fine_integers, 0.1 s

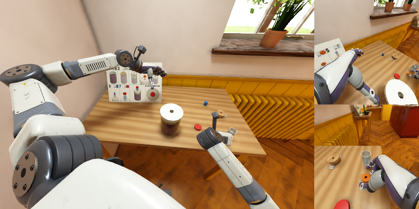R 573 -55 39, 60 21 -77, 33 -94 0, 32, tips 15 14 124, 15 79 125, 6 44 74, -10 40 66, -21 39 60. L 542 331 260, 8 -63 -77, -99 -13 0, 96, tips 15 31 112, 21 -125 112, 4 -125 113, -12 -126 110, -29 -121 89. Base. Head 36 44. Camera 117 48 578, 58 42 -70, 58 -81 0
57328,-5451,3947,-28136,-4736,-10128,3236,1499,1410,12423,1502,7932,12509,636,4361,7440,-1012,4017,6617,-2100,3877,5967,54249,33102,26025,19514,-17124,7064,9600,1504,3130,11182,2122,-12464,11171,387,-12471,11315,-1204,-12556,10957,-2946,-12074,8861,0,0,0,6209,7697

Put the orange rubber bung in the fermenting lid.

57329,-5452,2447,-28145,-4734,-10130,3198,1511,1432,12434,1496,7946,12510,636,4287,7444,-1032,4027,6609,-2144,3878,5971,54261,33104,25999,19514,-17123,7065,9600,1498,3173,11160,2102,-12479,11150,385,-12487,11309,-1198,-12568,10910,-2944,-12083,8856,-9,-11,0,6185,7688
